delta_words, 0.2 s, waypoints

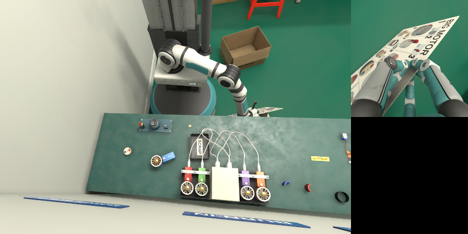R 461 1420 587, 56 75 35, 18 30 -94, 12, tips 0 -10 145, 9 -2 146, 9 15 146, -7 12 147, -10 -3 147. Base. Camera 1681, -12 92 38, 99 13 0

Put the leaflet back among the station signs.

R left 2 up 7 away 14 tipnear 3 tipright 1 close 12t500502499i496502497m499495498r502495498l504505497 B500500500
